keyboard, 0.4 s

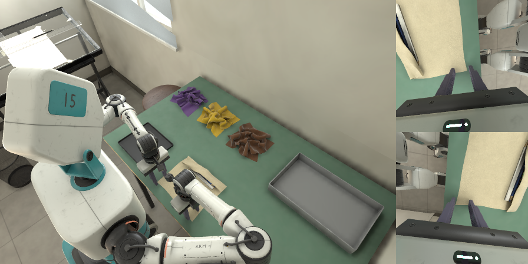R -100 995 422, 0 100 0, 73 0 68, 41. L -246 994 585, 1 100 0, -73 1 -68, 43. Base. Camera 1025, -6 76 65, 100 7 0

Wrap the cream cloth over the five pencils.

R> f3 L> d1 f4
